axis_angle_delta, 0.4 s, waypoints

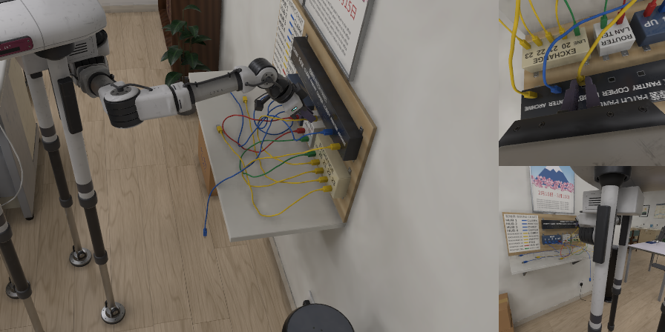R 687 -513 1071, 66 -27 -71, 39 92 1, 14. Base. Camera -211 -1331 1988, 47 55 -69, 81 -58 8

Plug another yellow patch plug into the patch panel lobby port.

position: 0.2 -0.1 0.0; rotation: -0.93 -0.33 -0.15 0.2; gripper: 0.0
base: 0.0 0.0 0.0
